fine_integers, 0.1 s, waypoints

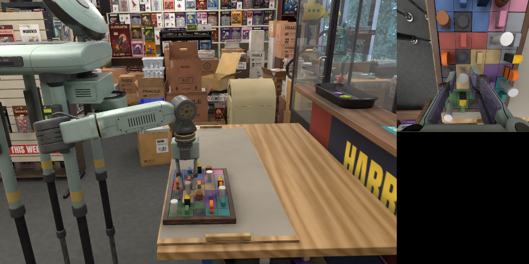R 527 -272 70, 2 1 -100, 100 -1 2, 28. Base. Camera 565 -1132 550, 0 94 -34, 100 -1 -2
52738,-27169,6964,22253,22043,261,2825,0,0,0

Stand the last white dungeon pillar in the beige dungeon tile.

52743,-27170,9489,22328,22090,74,2822,-17,-43,-7
